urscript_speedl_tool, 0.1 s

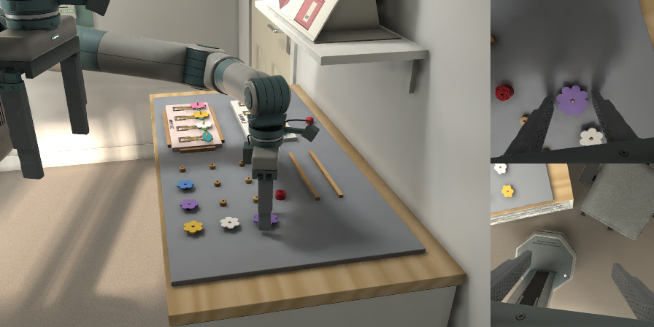R -262 305 643, 0 100 0, -15 0 -99, 128. L 39 582 891, 0 100 0, -9 0 -100, 62. Base. Camera 616, 0 46 89, 100 1 0

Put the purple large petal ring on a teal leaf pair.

speedl(in_tool([0.000, 0.000, 0.000, 0.00, 0.00, 0.00]), a=5) # right
rq_move(0) # right
speedl(in_tool([0.000, 0.000, 0.000, 0.00, 0.00, 0.00]), a=5) # left
rq_move(166) # left
set_base([0.000, 0.000, 0.00])
